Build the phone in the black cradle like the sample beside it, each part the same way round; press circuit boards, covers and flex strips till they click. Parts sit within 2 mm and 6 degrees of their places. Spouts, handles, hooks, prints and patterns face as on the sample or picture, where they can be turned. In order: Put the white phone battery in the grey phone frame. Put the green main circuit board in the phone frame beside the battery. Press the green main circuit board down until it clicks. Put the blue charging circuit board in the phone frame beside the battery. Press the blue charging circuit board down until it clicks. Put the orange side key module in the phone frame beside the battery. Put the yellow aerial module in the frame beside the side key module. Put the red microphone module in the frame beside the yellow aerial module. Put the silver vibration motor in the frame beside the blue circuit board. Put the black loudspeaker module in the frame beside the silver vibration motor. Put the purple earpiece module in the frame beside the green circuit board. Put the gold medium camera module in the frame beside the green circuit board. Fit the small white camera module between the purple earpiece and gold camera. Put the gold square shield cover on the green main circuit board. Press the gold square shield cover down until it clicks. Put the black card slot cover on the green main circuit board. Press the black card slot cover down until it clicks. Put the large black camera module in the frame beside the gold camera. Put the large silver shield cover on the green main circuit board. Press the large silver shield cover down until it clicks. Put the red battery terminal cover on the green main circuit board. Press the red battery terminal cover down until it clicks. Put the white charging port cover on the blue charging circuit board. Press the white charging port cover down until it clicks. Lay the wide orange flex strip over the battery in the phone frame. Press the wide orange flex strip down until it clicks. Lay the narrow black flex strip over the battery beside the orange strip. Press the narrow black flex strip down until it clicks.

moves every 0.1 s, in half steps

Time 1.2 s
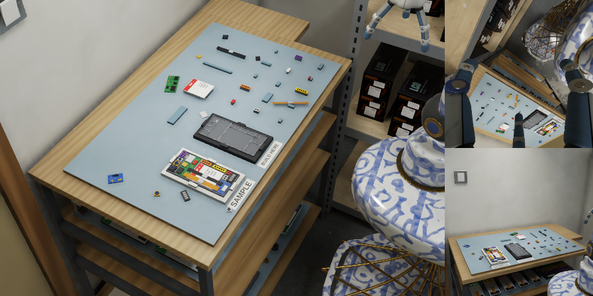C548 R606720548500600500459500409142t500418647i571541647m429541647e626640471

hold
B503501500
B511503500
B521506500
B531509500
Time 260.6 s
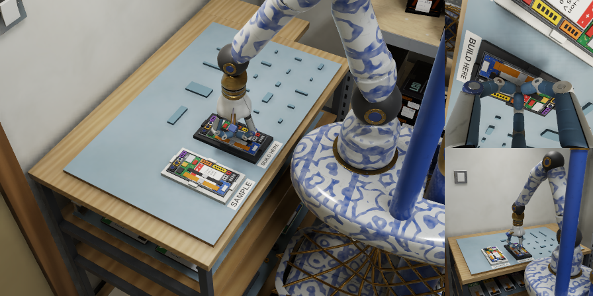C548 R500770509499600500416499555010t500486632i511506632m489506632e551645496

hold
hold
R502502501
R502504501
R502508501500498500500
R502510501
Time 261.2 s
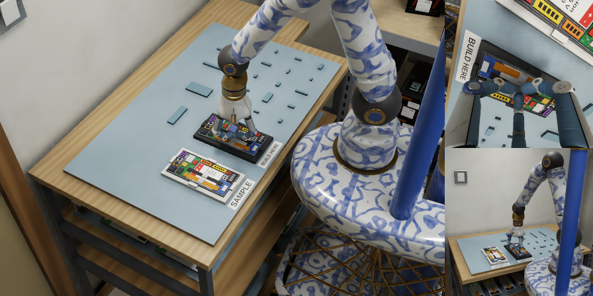C548 R500771509499600500416500554010t500486632i511506632m489506632e550645496

R500508500
R500504500
R500502500
hold
hold
R500500500500498500500
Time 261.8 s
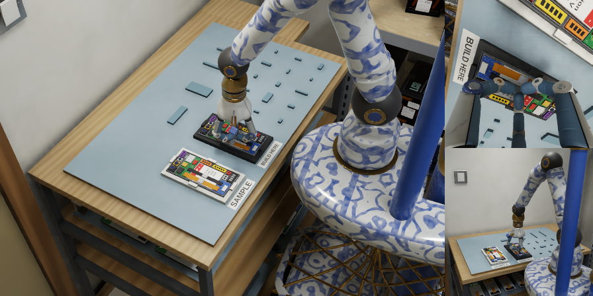C548 R500772509499600500416500554010t500486632i511506632m490506632e549646496

R500500500500496500500
R500500500500494500500
hold
R502500501500498500500
hold
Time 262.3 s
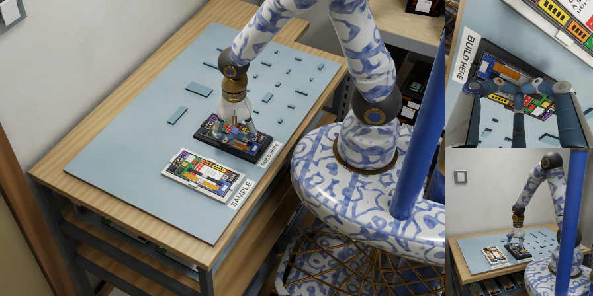C548 R500772509499600500414500551010t500486632i511506632m489506632e549646496

R500500500
hold
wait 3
R500498500500498500500
R500498500500496500500
R500500500
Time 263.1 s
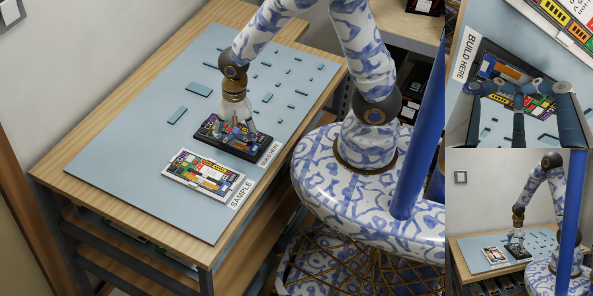C548 R500772509499600500413500550010t500486632i511506633m490506632e550646496

hold
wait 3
Ri499499500m501500500
Rt500501500i499500500m501500500
Rt500499500i501501500m499501500
Rt500498500i502501500m498501500
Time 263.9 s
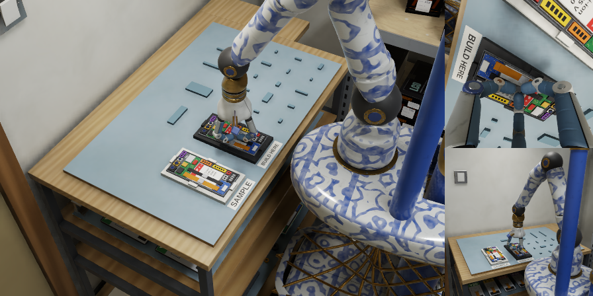C548 R500772509499600500413500549010t500486632i511506633m489506633e549646496

hold
Rt500499500
R500498500
R500496500t500501500
R500494500i501501500m499501500
